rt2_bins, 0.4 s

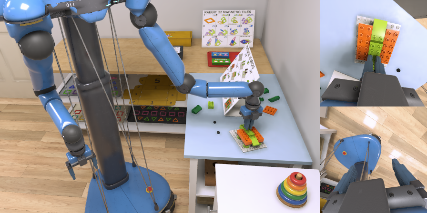R 180 -212 815, 0 0 -100, 0 -100 0, 94. L 423 569 839, -1 0 -100, -33 -94 1, 9. Base. Camera 1052 -326 1756, -68 42 -60, 55 83 -5

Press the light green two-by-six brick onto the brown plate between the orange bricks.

0 128 128 128 128 128 128 0 127 127 115 128 128 128 229 128 128 128
